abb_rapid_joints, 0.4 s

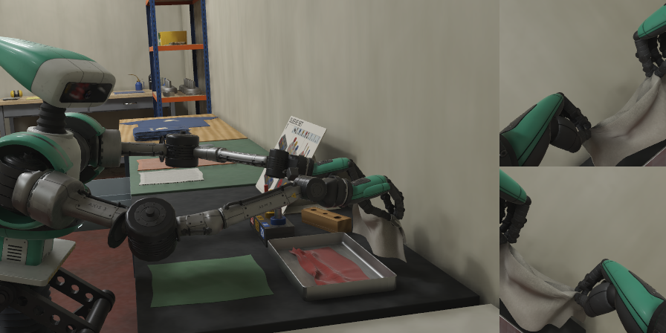R joints 81 22 -51 53 49 -24 7, 841 -137 154, 61 20 -77, 73 24 64, 0, tips 16 38 123, 21 51 126, 5 51 125, -13 47 122, -28 49 110. L joints 96 18 -86 63 11 -44 78, 813 48 155, 64 -2 -77, -77 3 -64, 0, tips 15 -33 124, 21 -46 124, 4 -47 126, -13 -47 121, -27 -49 109. Torso joints 171. Base. Camera 499 -1446 526, 3 98 -19, 100 -4 -5
T_ROB_R: MoveAbsJ [81.1,22.2,-51.3,53.3,49.0,-23.6,6.8], vmax, fine, tool0;
T_ROB_R: g_MoveTo 0.0;
T_ROB_R: Set_thumb [15.9,37.7,123.0];
T_ROB_R: Set_index [21.5,50.5,125.7];
T_ROB_R: Set_middle [4.6,51.4,124.9];
T_ROB_R: Set_ring [-12.9,47.3,121.6];
T_ROB_R: Set_little [-28.1,48.5,109.5];
T_ROB_L: MoveAbsJ [95.8,17.9,-86.2,63.3,11.1,-44.2,78.1], vmax, fine, tool0;
T_ROB_L: g_MoveTo 0.0;
T_ROB_L: Set_thumb [14.7,-33.3,123.7];
T_ROB_L: Set_index [21.5,-46.2,124.3];
T_ROB_L: Set_middle [4.1,-47.3,125.5];
T_ROB_L: Set_ring [-12.6,-47.3,121.3];
T_ROB_L: Set_little [-27.1,-48.8,108.7];
Set_torso [171.2];
Set_base [0.0,0.0,0.0];

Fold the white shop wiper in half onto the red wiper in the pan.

T_ROB_R: MoveAbsJ [74.4,25.4,-48.5,63.3,37.6,-29.9,16.7], vmax, fine, tool0;
T_ROB_R: Set_thumb [20.1,72.9,103.8];
T_ROB_R: Set_index [17.8,26.0,113.5];
T_ROB_R: Set_middle [5.0,40.6,118.9];
T_ROB_R: Set_ring [-12.8,47.1,121.5];
T_ROB_R: Set_little [-28.0,48.5,109.5];
T_ROB_L: MoveAbsJ [94.4,20.3,-88.2,70.1,12.7,-50.6,80.0], vmax, fine, tool0;
T_ROB_L: Set_thumb [20.4,-72.3,103.6];
T_ROB_L: Set_index [17.6,-26.0,113.4];
T_ROB_L: Set_middle [5.4,-36.0,119.3];
T_ROB_L: Set_ring [-12.6,-47.7,121.2];
Set_base [-0.2,0.1,0.0];
